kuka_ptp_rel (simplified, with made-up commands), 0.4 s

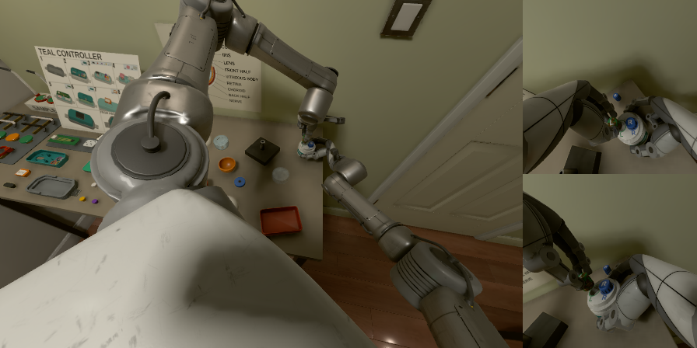R joints 58 -7 -80 48 35 -2 96, 617 365 28, -28 84 -47, 95 32 0, 65, tips 11 6 134, 26 87 135, 7 88 135, -11 47 60. L joints 82 72 -100 105 -127 68 -72, 603 378 98, 0 0 -100, -73 -68 0, 15, tips 16 -34 134, 26 -66 135, 7 -66 135, -11 -46 62. Torso joints 832. Base. Head 50 54. Camera 103 60 625, 37 45 -81, 77 -64 0

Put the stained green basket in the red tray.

R: PTP_REL {A1 0.05, A2 -0.03, A3 -0.09, A4 -0.10, A5 0.10, A6 0.08, A7 0.02}
R: GRIP(50.2)
L: PTP_REL {A1 0.61, A2 -2.59, A3 0.77, A4 9.36, A5 2.11, A6 13.85, A7 17.39}
L: GRIP(0.2)
L: SET_thumb({thumb_x -0.4, thumb_y -1.2, thumb_z -0.1})
L: SET_middle({middle_x -0.4, middle_y 1.0, middle_z -0.3})
